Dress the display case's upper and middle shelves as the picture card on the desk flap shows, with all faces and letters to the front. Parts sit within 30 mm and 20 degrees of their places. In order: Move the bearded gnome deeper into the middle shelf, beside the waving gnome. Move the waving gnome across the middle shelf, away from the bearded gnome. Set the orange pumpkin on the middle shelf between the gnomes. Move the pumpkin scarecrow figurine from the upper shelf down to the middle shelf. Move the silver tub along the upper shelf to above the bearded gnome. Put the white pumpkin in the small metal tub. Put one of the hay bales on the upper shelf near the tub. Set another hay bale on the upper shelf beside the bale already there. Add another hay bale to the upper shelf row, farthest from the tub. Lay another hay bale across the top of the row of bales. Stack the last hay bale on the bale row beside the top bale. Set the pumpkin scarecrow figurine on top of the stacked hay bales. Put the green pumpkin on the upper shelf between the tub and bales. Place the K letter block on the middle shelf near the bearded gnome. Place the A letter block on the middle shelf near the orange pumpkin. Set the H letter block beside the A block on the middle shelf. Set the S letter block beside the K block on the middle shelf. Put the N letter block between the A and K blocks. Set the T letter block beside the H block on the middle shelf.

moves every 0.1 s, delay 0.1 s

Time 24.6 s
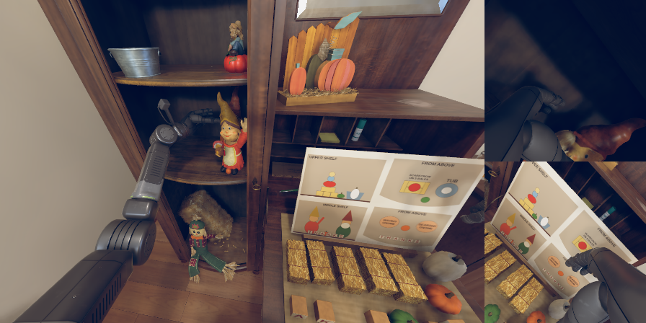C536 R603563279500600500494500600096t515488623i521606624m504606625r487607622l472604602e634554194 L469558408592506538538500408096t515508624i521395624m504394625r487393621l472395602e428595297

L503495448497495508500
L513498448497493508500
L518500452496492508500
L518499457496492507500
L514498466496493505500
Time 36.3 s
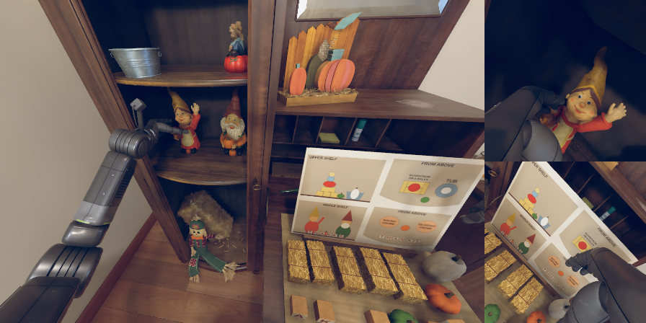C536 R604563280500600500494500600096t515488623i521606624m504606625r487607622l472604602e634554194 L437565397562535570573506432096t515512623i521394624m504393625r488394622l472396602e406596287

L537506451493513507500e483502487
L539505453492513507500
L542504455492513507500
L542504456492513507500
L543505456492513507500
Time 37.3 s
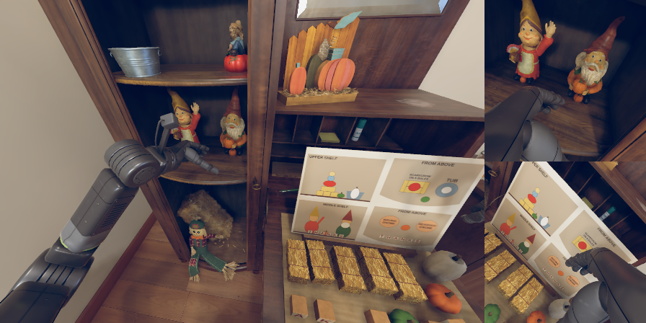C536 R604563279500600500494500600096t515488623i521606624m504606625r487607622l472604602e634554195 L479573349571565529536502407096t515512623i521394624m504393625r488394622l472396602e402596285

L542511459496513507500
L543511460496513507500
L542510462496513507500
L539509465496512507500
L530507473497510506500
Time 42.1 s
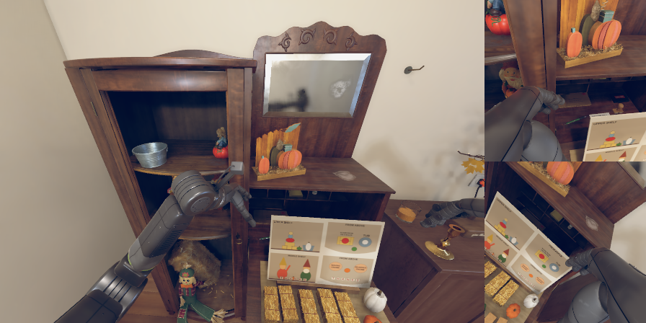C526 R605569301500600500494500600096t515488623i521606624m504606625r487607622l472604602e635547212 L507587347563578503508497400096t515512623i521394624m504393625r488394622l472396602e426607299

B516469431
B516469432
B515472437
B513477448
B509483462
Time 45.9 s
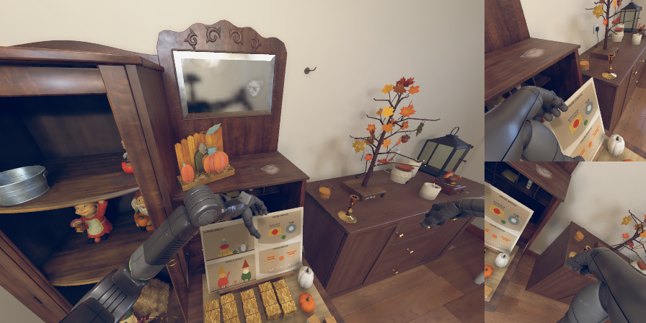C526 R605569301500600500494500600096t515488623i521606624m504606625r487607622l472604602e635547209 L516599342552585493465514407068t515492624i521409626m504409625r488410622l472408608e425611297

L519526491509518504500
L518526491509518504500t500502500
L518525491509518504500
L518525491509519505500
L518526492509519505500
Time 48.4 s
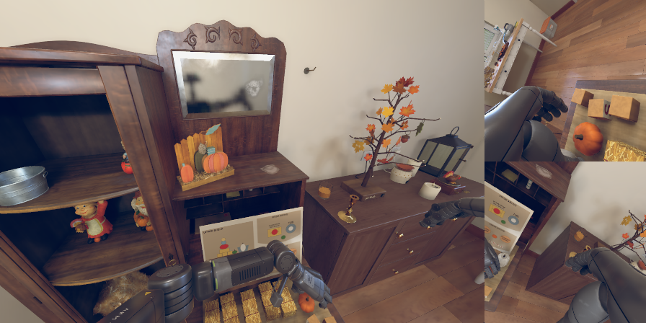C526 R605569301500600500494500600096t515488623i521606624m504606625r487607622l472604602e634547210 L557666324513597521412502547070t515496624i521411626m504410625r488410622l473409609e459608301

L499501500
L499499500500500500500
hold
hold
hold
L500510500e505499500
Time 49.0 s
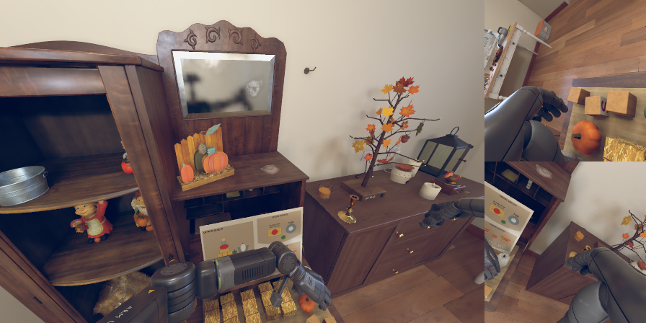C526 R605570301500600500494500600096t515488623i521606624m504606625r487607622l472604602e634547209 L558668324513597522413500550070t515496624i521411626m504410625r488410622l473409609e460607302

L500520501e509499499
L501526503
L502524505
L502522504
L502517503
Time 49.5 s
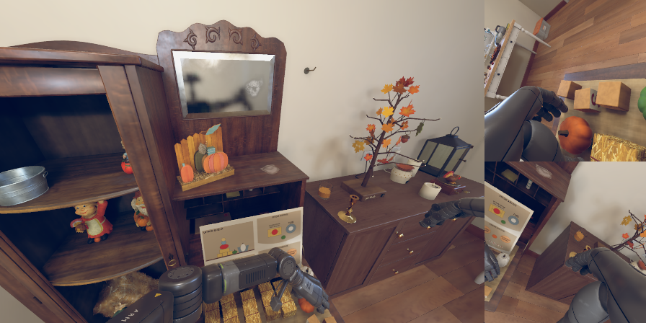C526 R605569301500600500494500600096t515488623i521606624m504606625r487607622l472604602e634547209 L558678326513597522413500550070t515496624i521411626m504410625r488410622l473409609e464608300

L500509502
hold
hold
L499499500
hold
Lt500494500i500504500m500506500r500505500l500505500
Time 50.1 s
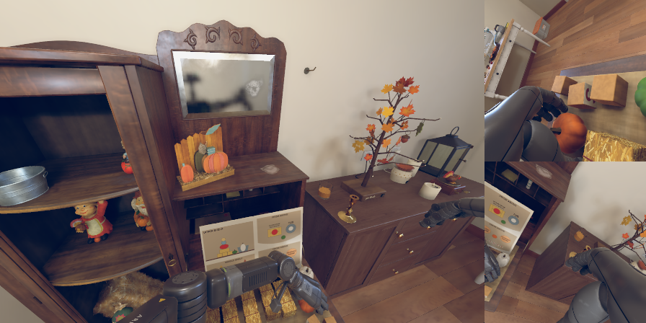C526 R605569301500600500494500600096t515488623i521606624m504606625r487607622l472604602e634547210 L559681326513597522413500550070t515496624i521411626m504410625r488410622l473409609e468609298

Lt500489500i500510500m500511500r500510500l500511500
Lt500488500i500511500m500512500r500511500l500510500
Lt500496500i500509500m500505500r500505500
Lt500502500r500504500
Lt500496500i500501500m500501500r500505500l499502500
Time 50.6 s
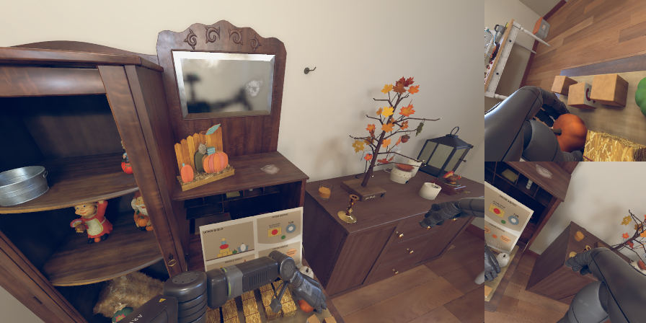C526 R605569301500600500494500600096t515488623i521606624m504606625r487607622l472604602e634547210 L559681326513597522413500550051t515487625i521421626m504421625r488421622l473421609e468609298

Lt501488499i500502499m500502499
Lt501483498i500505499m500504499l500502500
Lt501486498
Lt500486498i500510499m500507499r500502500l500503500
L499495500
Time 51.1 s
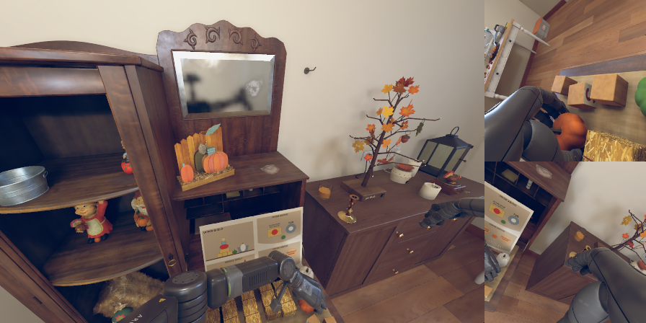C526 R605569301500600500494500600096t515488623i521606624m504606625r487607622l472604602e634547210 L559681326513597522413500550049t515484624i521420625m504421625r488426622l473424609e468609298

L499486500
L499480500
L499480500
L499486499
L499492500
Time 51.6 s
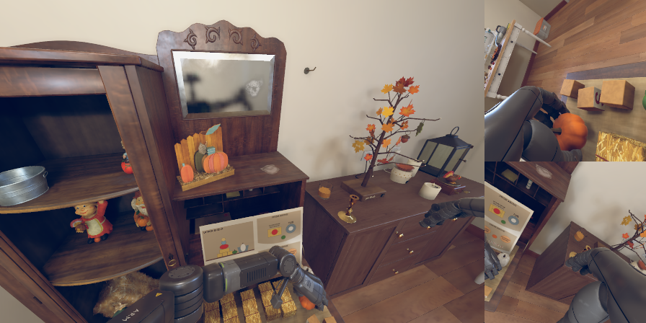C526 R605569301500600500494500600096t515488623i521606624m504606625r487607622l472604602e634547209 L559674326513597522413500550048t515484624i521421625m504422625r488428622l472426609e465607300

L499497500
hold
hold
L493490500500496500500
L485482499500492500500e475494511
L473478499500488499500e460493514
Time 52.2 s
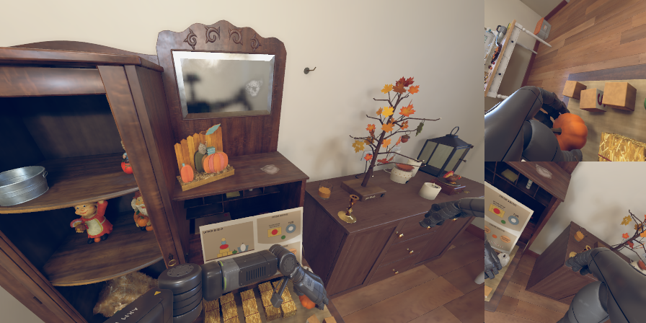C526 R605569301500600500494500600096t515488623i521606624m504606625r487607622l472604602e634547209 L558673326512597522412500548048t515484624i521421625m504422625r488428622l472426609e463607301

L463480497499487498500
L453481497499486498500
L447483496499485498500
L444485496499485498500
L441486496499484498500
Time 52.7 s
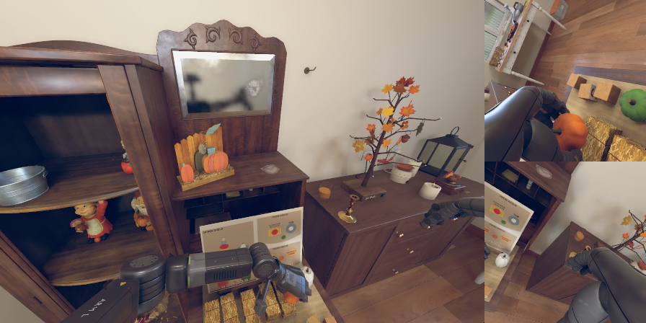C526 R605569301500600500493500600096t515488623i521606624m504606625r487607622l472604602e635547209 L540663325509596525404502528048t515484624i521421625m504422625r488428622l472426609e438605305

L441487496499484498500
L441488495500484498500
L441488496500484499500
L440488495500484499500
L441489496500484499500
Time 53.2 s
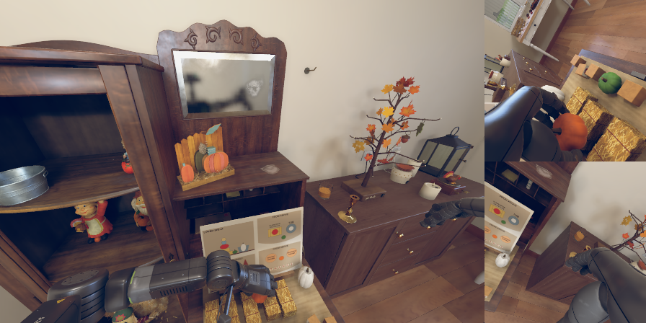C526 R605569301500600500494500600096t515488623i521606624m504606625r487607622l472604602e635547209 L511657324506596526400506501048t515484624i521421625m504422625r488428622l472426609e409605295

L440489496500483499500
L441489496500483499500
L441490497501483500500
L440491498501482500500
L440491499500482500500
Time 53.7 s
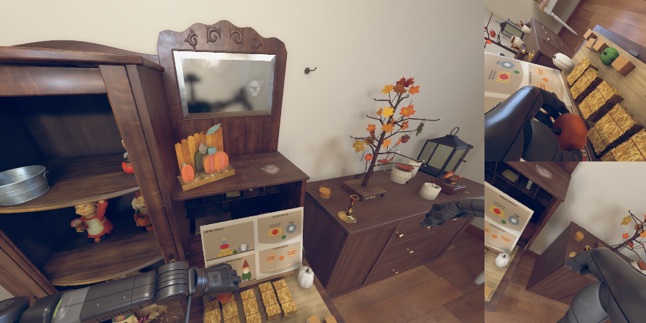C526 R605569301500600500494500600096t515488623i521606624m504606625r487607622l472604602e635547209 L483652322500596528404508473048t515484624i521421625m504422625r488428622l472426609e386599278

L442491500500483499500
L445492501500484499500
L444493503500483500500
L442493504499483500500
L440493506499482500500
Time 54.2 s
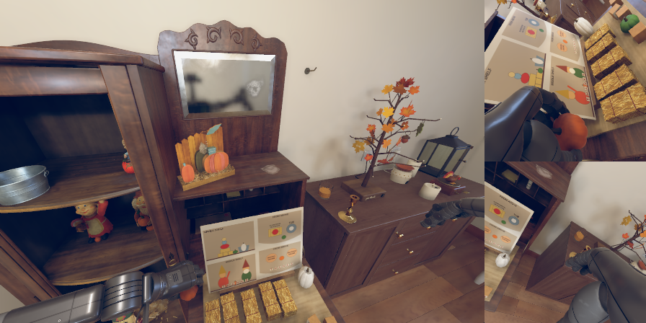C526 R605569302500600500494500600096t515488623i521606624m504606625r487607622l472604602e635547209 L455648322493596527416510446048t515484624i521421625m504422625r488428622l472426609e370584260

L440494509500482499500
L441495511500482499500
L442495514499482500500
L445496516499483500500
L449496518499484499500
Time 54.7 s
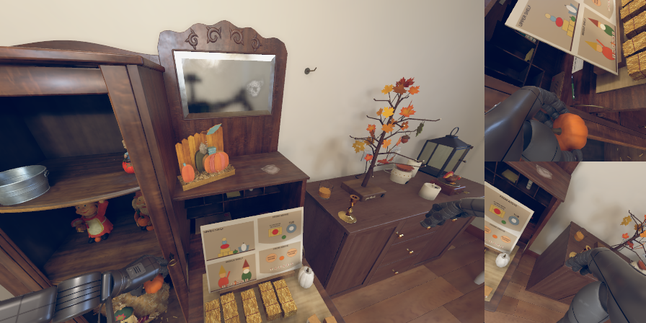C526 R605569302500600500494500600096t515488623i521606624m504606625r487607622l472604602e635547210 L425645326487596524436510424048t515484624i521421625m504422625r488428622l472426609e364566249

L451497521499483499500
L450497526499483500500
L451498530499482500500
L451498535499482500500
L454499540499482500500
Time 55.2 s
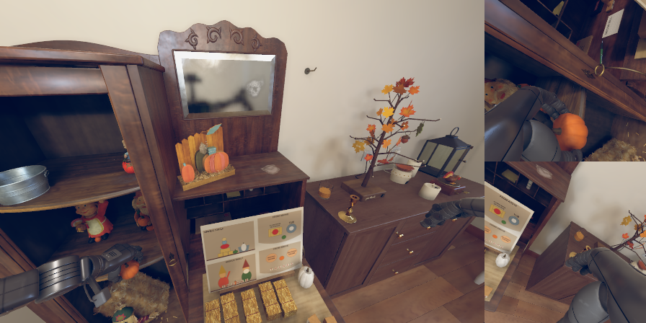C526 R605569302500600500494500600096t515488623i521606624m504606625r487607622l472604602e635547210 L398644338482597517464509407048t515484624i521421625m504422625r488428622l472426609e364563248

L456500543499482500500
L460501546499483500500e508527526
L462501548499483501500e511528530
L465501551499483501500
L468503550498483501500
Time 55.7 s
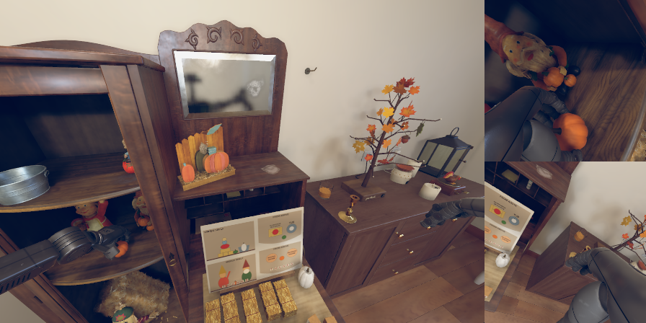C526 R605569302500600500494500600096t515488623i521606624m504606625r487607622l472604602e635547209 L379644357479597509490507401048t515484624i521421625m504422625r488428622l472426609e367573257

L472504546498484501500
L477506540498486502500
L481508536498487502500
L485511533497487503500
L490515523497490503500
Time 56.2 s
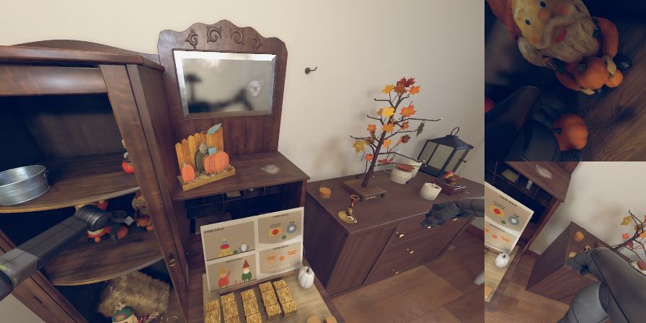C526 R605569301500600500494500600096t515488623i521606624m504606625r487607622l472604602e635547209 L366647377477597499515503401048t515484624i521421625m504422625r488428622l472426609e378586276

L496517513497493503500
L498516505
L500511502
L499506499
hold
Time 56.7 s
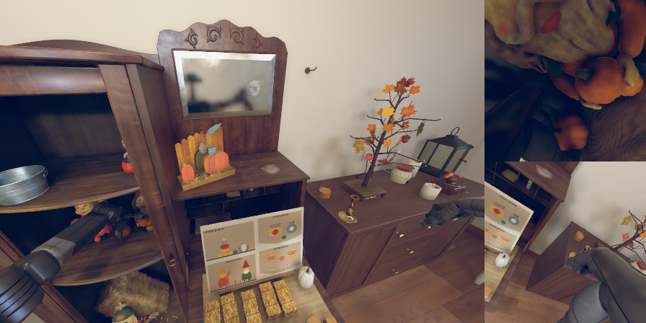C526 R605569301500600500494500600096t515488623i521606624m504606625r487607622l472604602e635547209 L363654383475597493526499404048t515484624i521421625m504422625r488428622l472426609e388590287

hold
hold
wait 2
L501500501
hold
hold
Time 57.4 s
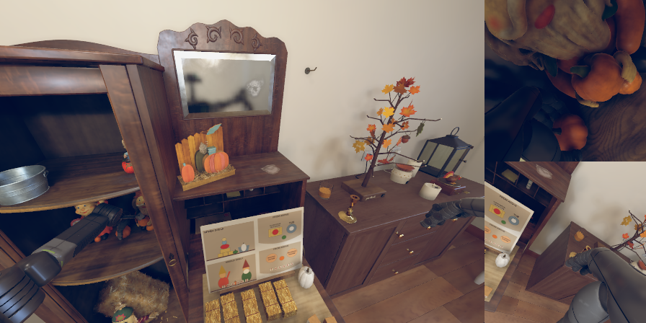C526 R605569301500600500494500600096t515488623i521606624m504606625r487607622l472604602e635547209 L363655383475596493526500403048t515485624i521421625m504422625r488428622l472426609e388590287

hold
Lt501489498i499507499m501505499
Lt500496500i500502500m500502500
Lt500501500i500499500m500499500r500499500l500499500
Lt500501500i500498500m500498500r500498500l500498500
Lt500501500i500498500m500498500r500497500l500497500
Lt500502500i500498500m500498500r500497500l500497500
Lt500506500i500495500m500495500r500493500l500493500
Lt500509500i500491500m500491500r500486500l501488500
Li500494500m500493500r500487500
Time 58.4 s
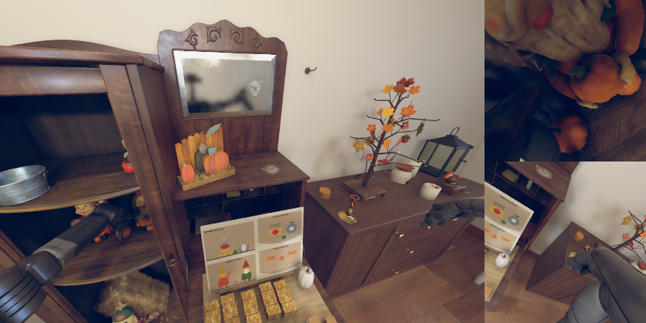C526 R605569301500600500494500600096t515488623i521606624m504606625r487607622l472604602e635547209 L363655384475597493526500403057t514489624i521417625m504418625r488423622l472421609e389590287

Li500497500
Lt501501500l499497499
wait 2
L500498500l500498499
L500497500
L500492500
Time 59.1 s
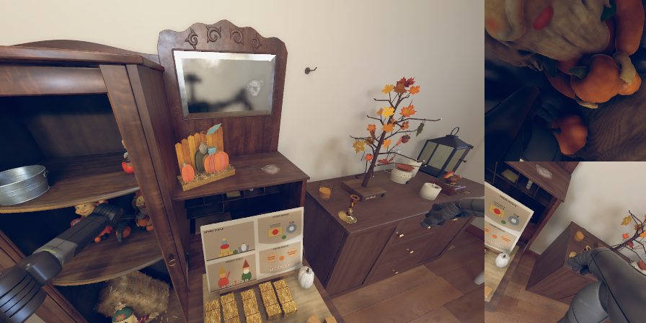C526 R605569301500600500494500600096t515488623i521606624m504606625r487607622l472604602e635547209 L363655384475597493526500403070t515496624i521411626m504411625r488410622l473411609e389590287

L500486500
L500484500
L500487499
L500492499
hold
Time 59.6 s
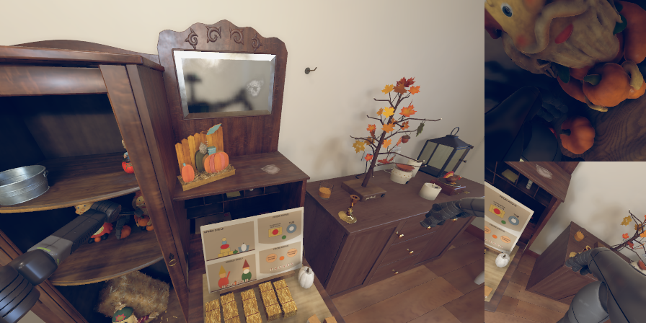C526 R605569301500600500494500600096t515488623i521606624m504606625r487607622l472604602e635547209 L363650384475597493526500403070t515496624i521411626m504411625r488410622l473412609e387588287

hold
hold
L501497498504502500500t500506500i500494500m500494500r500494500l499493498
L502493493509505500500t500511500i500489500m500488500r500489499l499488495
L505487481512509498500t500515499i500486499m500484500r500488499l499485493
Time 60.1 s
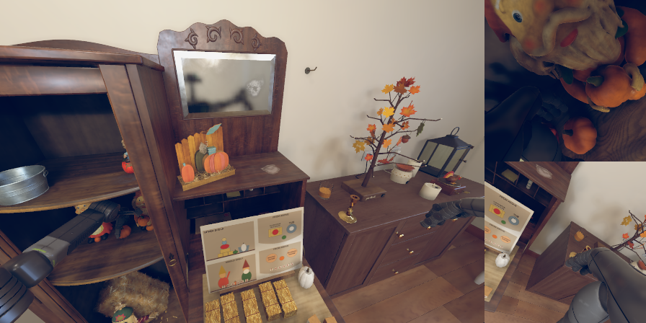C526 R605569301500600500494500600096t515488623i521606624m504606625r487607622l472604602e635547209 L363648383475597497524503403077t515499625i521407626m504407625r488406622l473409609e386588285

L509481468513512496500t500514496i500486496m500485497r500486498l499487493
L513477458510514493500m500491498r500489498
L517476451506515491500
L519474449502515491500t502502499r500498499
L519474449500514492500
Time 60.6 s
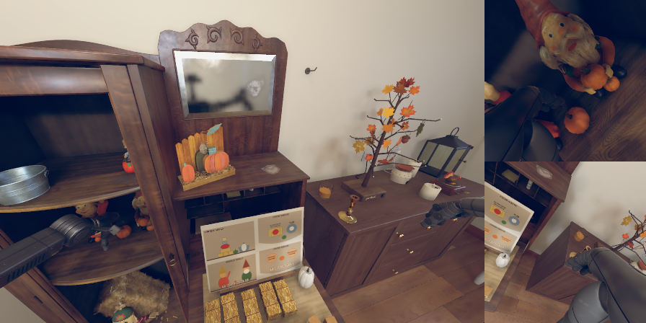C526 R605569302500600500494500600096t515488623i521606624m504606625r487607622l472604602e636547210 L369639367485597517505518402096t515516621i521394624m504390624r488389620l473397603e370579262

L519473451498514494500
L520471451498513496500
L520468452498513498500e498446464
L520466453499513500500e503448465
L520463456500513503500e507452464
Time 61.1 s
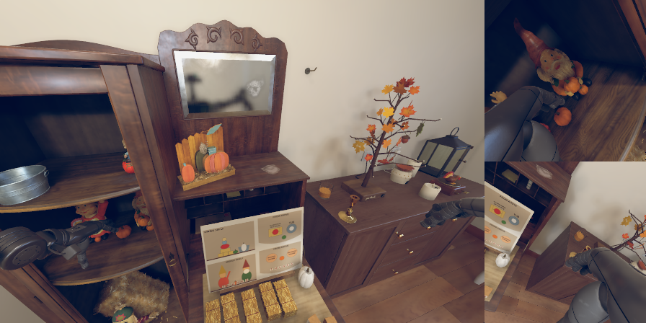C526 R605569302500600500494500600096t515488623i521606624m504606625r487607622l472604602e635547210 L379625343495598518483517403096t517516621i521394624m504390624r488389619l473397603e364553243

L520461458501513505500
L519457462502513506500
L518455465504513507500
L515453472506513507500
L512453478507513507500
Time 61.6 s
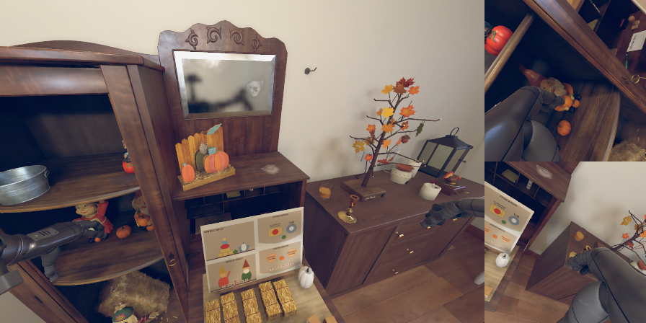C526 R605569302500600500494500600096t515488623i521606624m504606625r487607622l472604602e635547210 L388605323489597524461518410096t517516621i521394624m504390624r488389619l473397603e369532224

L508455487508512505500
L505457495508511504500
L503460503509510503500
L501461510509510504500
L500463518509510504500
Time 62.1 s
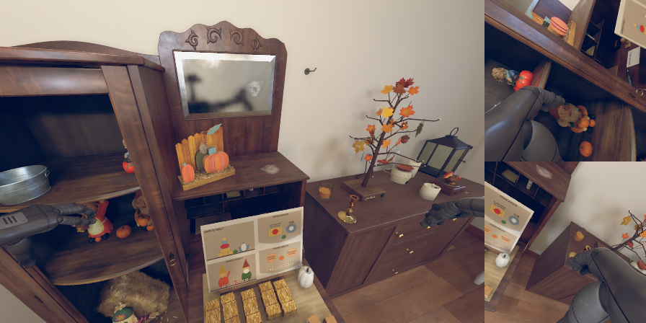C526 R605569302500600500494500600096t515488623i521606624m504606625r487607622l472604602e635547210 L391584320487591540443526422096t517516621i521394624m504390624r488389619l473397603e372536208

L501464525508510504500
L503466535508511506500
L505468544507511508500
L508472551506511510500
L511478553505510512500
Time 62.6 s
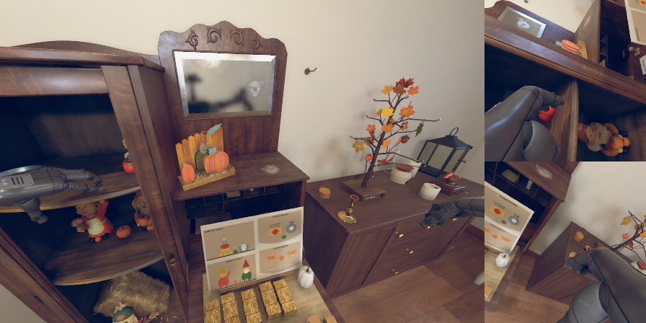C526 R605569302500600500494500600096t515488623i521606624m504606625r487607622l472604602e635547210 L392567336487583554427529437096t517516621i521394624m504390624r488389619l473397603e367545220

L514483552505509514500
L515487551504507515500
L515490548505505515500
L515492544505504515500l500498499
L515495539506503516500
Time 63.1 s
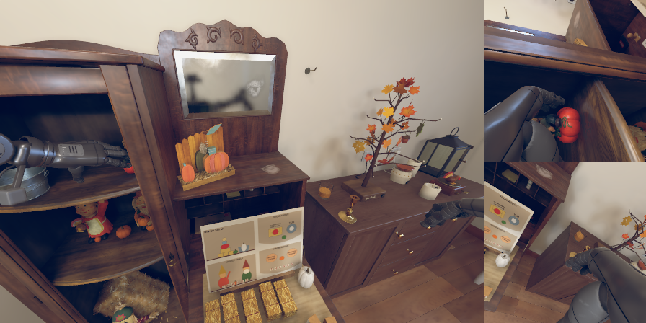C526 R605569301500600500494500600096t515488623i521606624m504606625r487607622l472604602e635547209 L398560360476575562415514449096t517516621i521394624m504390624r488389619l473396603e365560253

L513496532507501516500l500497498
L509498520507499513500l499496498
L505499509505499509500
L502500503503499505500
hold
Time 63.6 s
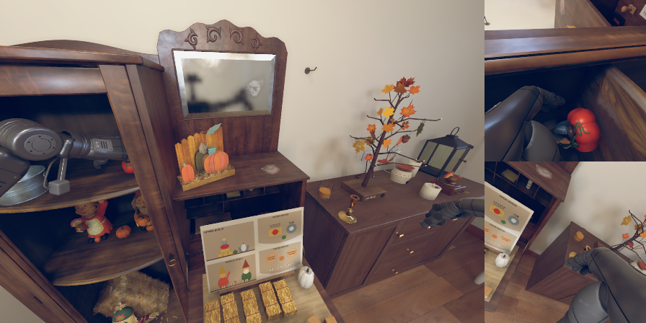C526 R605569301500600500494500600096t515488623i521606624m504606625r487607622l472604602e635547209 L402558371462562568413500451096t517516621i521394624m504390624r488389619l472392600e370566270

L500500500
Lt498500500
hold
L499503504500502500500
L497509511500504500500
L496514518500505500500
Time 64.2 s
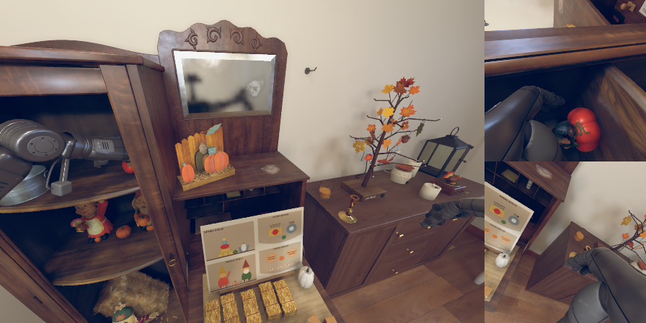C526 R605569301500600500494500600096t515488623i521606624m504606625r487607622l472604602e635547209 L402558372461561569413500451096t515516621i521394624m504390624r488389619l472392599e370566270

L497516522
L498516522
L499514521
L499512517
L499509514
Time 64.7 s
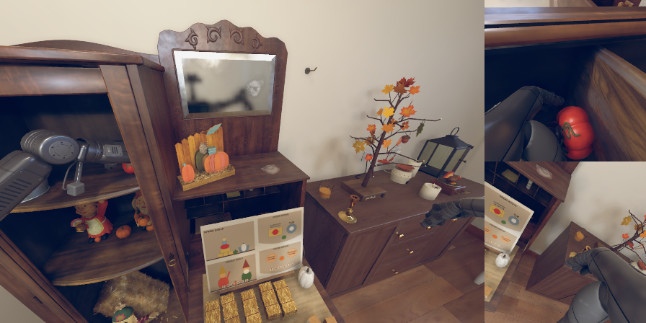C526 R605569301500600500494500600096t515488623i521606624m504606625r487607622l472604602e635547209 L401566382464562570411500455096t515516621i521394624m504390624r488389619l472392599e374570276

L499507510
hold
hold
hold
Lt500499501i500504501m500503501r500502501l500504503
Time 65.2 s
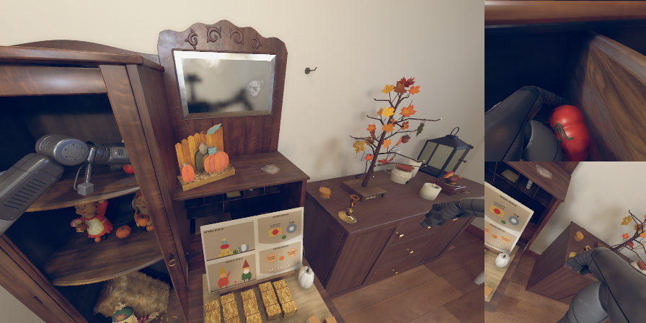C526 R605569301500600500494500600096t515488623i521606624m504606625r487607622l472604602e635547209 L400569385464561570411500455096t515516621i521394624m504390624r488389619l472392599e375571277

Lt500493503i500509501m500509501r500508502l500508505
Lt500489504i500512501m500512502r500511502l500510506
Lt500490503i500509500m500510501r500509501l500508504
Lt500493501i500502500m500511500r500510500l501507503
L500499500t500496500i500496500m500511500r500512500l501508503
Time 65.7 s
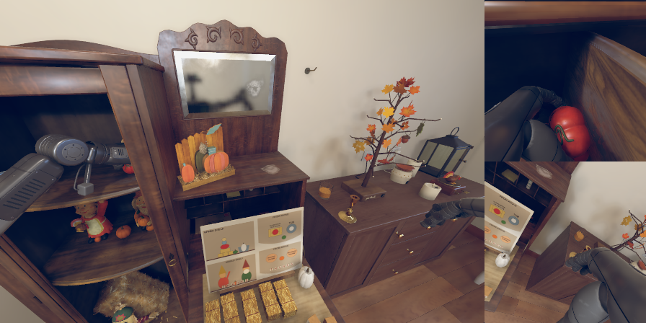C526 R605569301500600500494500600096t515488623i521606624m504606625r487607622l472604602e635547209 L400569385464561570411500455085t515505625i521407626m504403625r488401621l472403606e375571277

Lt500493500m500505500r500506500
Lt500497500i500500499m501500500r500505500
Lt500492501i500507500m500501500
Lt500484502i500511501m500506500
Lt500478501i500512501m500508499
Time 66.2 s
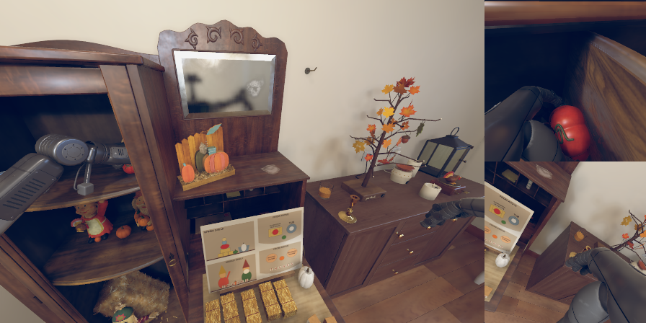C526 R605569301500600500494500600096t515488623i521606624m504606625r487607622l472604602e635547209 L400569385464561570411500455077t516500625i521406625m504409625r488411621l473410609e375571277

hold
L500499500t500479500i499513501m500508500r500501500l500501501
L500495500m500508500
L500491500t501479500
L500488500
L501489500
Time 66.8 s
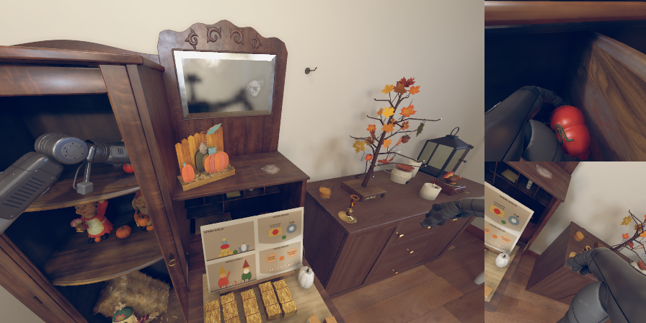C526 R605569301500600500494500600096t515488623i521606624m504606625r487607622l472604602e635547209 L401567385464562570411500455075t516499625i521407626m504410626r488412621l473411609e375571278

L501493500
hold
hold
L498494492499501501500
L496490482497501502500t499479500
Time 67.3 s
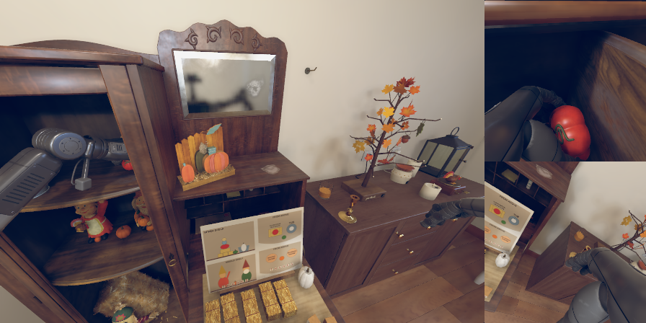C526 R605569301500600500494500600096t515488623i521606624m504606625r487607622l472604602e635547209 L401565385464562570411500455075t516499625i521407626m504410626r488412621l473411609e375570279

L493486467495500501500
L491487456493497500500e484486471
L490488448493494499500
L492491446492493498500
L495494445491492498500
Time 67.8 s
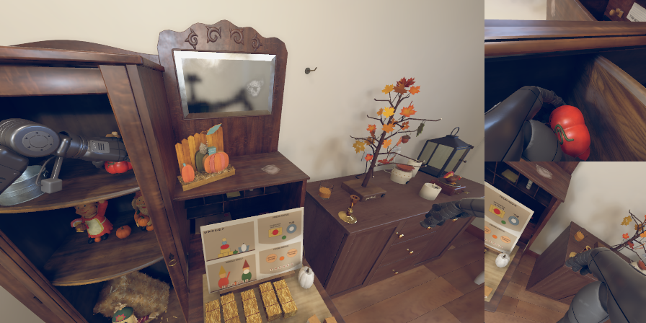C526 R605569301500600500494500600096t515488623i521606624m504606625r487607622l472604602e635547209 L397560366461567563413495451075t516498625i521406626m504410626r488412621l473411609e368564264

L497496446491492500500
L502500446491491502500
L507505446491490504500
L512512452492491506500
L515518459493492508500t498480500i500513501
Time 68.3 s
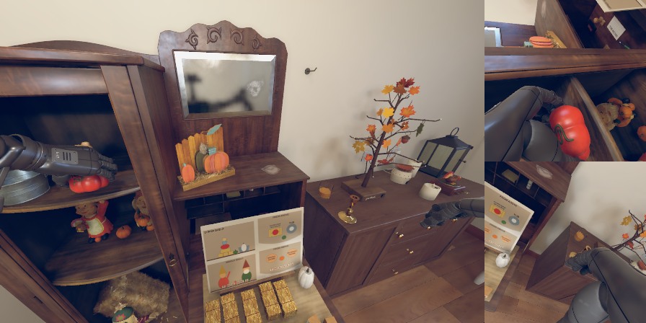C526 R605569302500600500494500600096t515488623i521606624m504606625r487607622l472604602e635547209 L396560342453574548420487442075t516498625i521406626m504410626r488413621l473411609e364558251

L516526469495493508500
L515533477496493508500
L512542484496492508500
L509549490497492507500
L504556497499492506500
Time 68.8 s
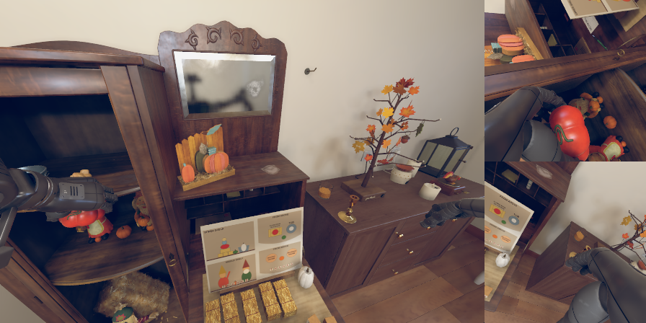C526 R605569302500600500494500600096t515488623i521606624m504606625r487607622l472604602e635547210 L402574326437570535431471433075t514498625i522407626m504410626r488413621l473411609e364555244

L499557502500493504500
L494554507501493502500t501480500m501509499
L490550510502494500500
L485548515504495499500
L480547518505495499500
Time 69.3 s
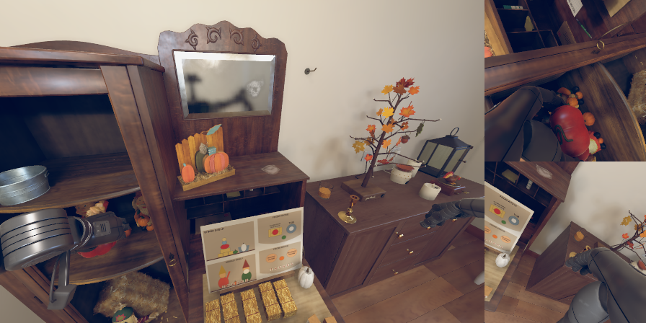C526 R605569302500600500494500600096t515488623i521606624m504606625r487607622l472604602e635547209 L401600326429566526442468425075t515498625i522407626m504410626r488413621l473411609e364557245

L475545522506495499500
L471543526507496498500
L468540528509497498500
L465539529510497497500
L464537530510498497500
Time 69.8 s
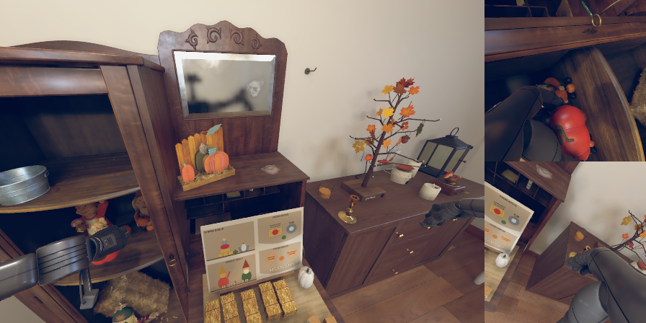C526 R605569302500600500494500600096t515488623i521606624m504606625r487607622l472604602e635547209 L389623337429565528447477418075t515499625i522407626m504410626r488413621l473411609e364560247

L464537530511498497500
L467537528511498498500t501479500i498513500m500508499
L471539524511498498500
L480537517509499498500
L489533510506500498500e505519511
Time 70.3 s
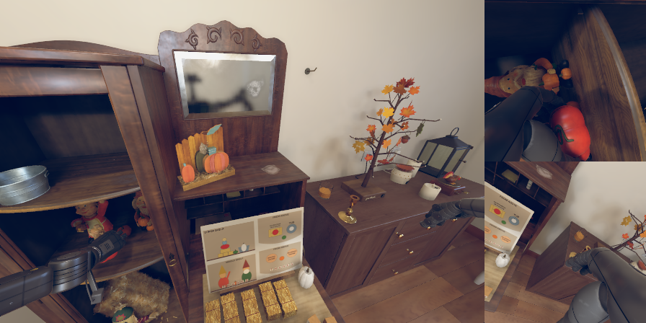C526 R605569302500600500494500600096t515488623i521606624m504606625r487607622l472604602e635547209 L373642350431563536450494414074t516498625i521408626m504410625r488413621l473411609e365569252

L496525505504500499500i500510501
L499518503
L500514501
L501511501
L500506500
